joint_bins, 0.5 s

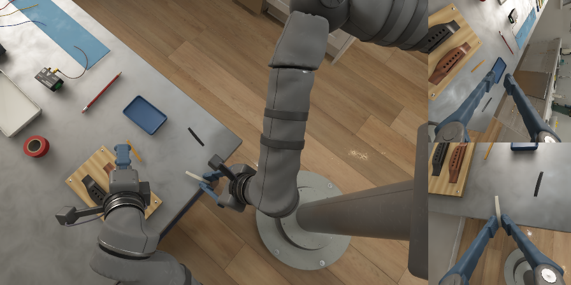R joints 96 -1 -117 101 -150 90 95, 523 75 30, 57 -6 -82, -14 -99 -3, 7. L joints 51 24 -31 87 -144 86 23, 710 92 166, 49 -59 -64, 5 -71 70, 20. Camera 475 172 735, 8 -28 -96, -96 -28 0

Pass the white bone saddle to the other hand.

108 184 168 116 140 50 110 0 131 125 130 116 132 123 121 41
